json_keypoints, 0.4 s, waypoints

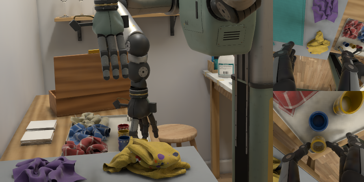R 375 154 45, 1 0 -100, -60 -80 -1, 38, tips 0 -29 145, 23 81 144, 0 26 146, -23 80 144. L 495 382 331, -1 0 -100, 0 -100 0, 126, tips 0 76 145, 23 -74 147, 0 -74 147, -23 -74 147. Base. Camera 666 1471 511, -21 -95 -22, -97 22 -5
{"right": {"points": [373.9, 153.7, 165.3, 392.4, 177.2, 45.6, 357.6, 130.9, 45.1], "thumb": [0.0, -29.3, 144.7], "index": [23.0, 80.9, 143.5], "middle": [0.0, 26.3, 146.2], "ring": [-23.0, 80.3, 144.1]}, "left": {"points": [496.2, 381.7, 450.7, 494.8, 308.7, 330.6, 494.9, 454.8, 330.8], "thumb": [0.0, 75.7, 144.9], "index": [23.0, -74.0, 146.6], "middle": [0.0, -74.0, 146.6], "ring": [-23.0, -74.0, 146.6]}, "base": [0.0, 0.0, 0.000]}

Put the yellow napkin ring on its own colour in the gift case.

{"right": {"points": [379.8, 142.7, 231.5, 394.0, 160.3, 111.7, 367.9, 126.0, 111.3], "thumb": [0.0, -18.4, 141.9], "index": [23.0, 77.6, 145.3], "middle": [0.0, 10.9, 141.9], "ring": [-23.0, 78.6, 144.6]}, "left": {"points": [496.0, 381.7, 450.7, 494.7, 308.8, 330.6, 494.8, 454.9, 330.8]}}
